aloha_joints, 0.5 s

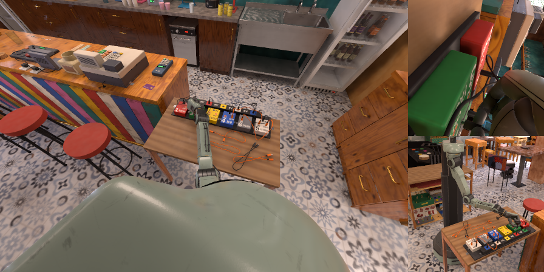R joints -42 24 75 17 -27 -91, 655 525 72, 90 18 -40, -18 98 4, 0, tips 21 45 128, 24 68 131, 8 54 76, -13 52 68. Torso joints 625. Base. Head 38 57. Camera 84 42 772, 44 34 -83, 61 -79 0
[-0.739, 0.412, 1.311, 0.293, -0.475, -1.587, 0.00, 0.021, 0.045, 0.128, 0.024, 0.068, 0.131, 0.008, 0.054, 0.076, -0.013, 0.052, 0.068, 0.625, 0.000, 0.000, 0.000, 0.655, 0.988]

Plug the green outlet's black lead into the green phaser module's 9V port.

[-0.737, 0.413, 1.265, 0.326, -0.442, -1.626, 0.00, 0.026, 0.068, 0.113, 0.029, 0.045, 0.114, 0.008, 0.054, 0.076, -0.013, 0.052, 0.068, 0.624, 0.000, 0.000, 0.000, 0.653, 0.988]
